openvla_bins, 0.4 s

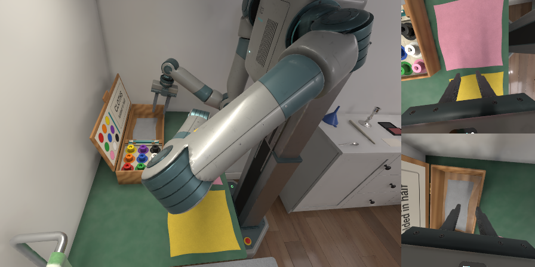R -230 -127 1091, -34 73 60, 93 17 31, 46. L -36 150 835, -12 75 65, 98 1 17, 46. Camera 1546, 12 -75 -65

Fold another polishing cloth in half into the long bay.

173 162 106 128 133 123 92 131 128 136 128 128 128 93
